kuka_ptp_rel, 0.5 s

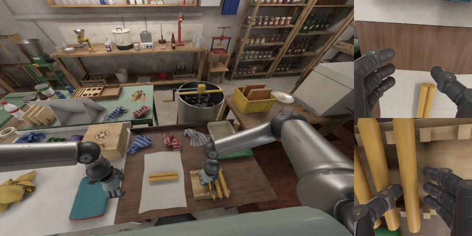R joints 73 36 -124 113 -62 -31 77, 332 -225 38, 0 -15 -99, 2 99 -15, 28, tips 0 -24 145, 23 22 147, 0 22 147, -23 22 146. L joints 88 56 -125 129 -60 -23 -23, 332 264 134, 0 0 -100, 100 -1 0, 49, tips 0 34 145, 23 -33 147, 0 -33 147, -23 -33 147. Torso joints 889. Base. Camera 135 -8 816, 68 -8 -73, -11 -99 0

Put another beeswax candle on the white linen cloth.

R: PTP_REL {A1 -0.18, A2 0.36, A3 -0.14, A4 -0.35, A5 0.53, A6 -0.07, A7 -0.81}
R: GRIP(19.6)
R: SET_thumb({thumb_x 0.0, thumb_y 5.4, thumb_z 0.5})
R: SET_index({index_x 0.0, index_y -5.1, index_z 0.1})
R: SET_middle({middle_x 0.0, middle_y -5.1, middle_z 0.1})
R: SET_ring({ring_x 0.0, ring_y -5.1, ring_z 0.1})
L: GRIP(49.7)
